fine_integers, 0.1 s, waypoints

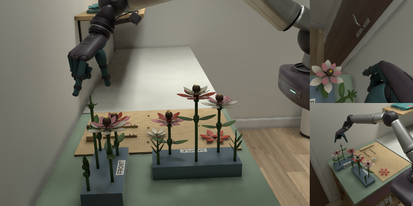R 735 217 279, 1 6 -100, 59 80 5, 70, tips 15 -13 123, 16 102 125, 6 43 74, -10 40 66, -22 39 59. Base. Camera 572 1075 532, 0 -94 -33, -100 1 -4
73523,21655,27937,-9801,-29795,-918,7028,1498,-1265,12282,1554,10195,12495,626,4331,7403,-971,3985,6575,-2153,3917,5903,0,0,0

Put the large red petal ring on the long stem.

73571,21667,27943,-9838,-29701,-1023,7066,1539,-1261,12246,1481,10505,12403,627,4345,7334,-975,3976,6575,-2133,3918,5906,-77,19,-1
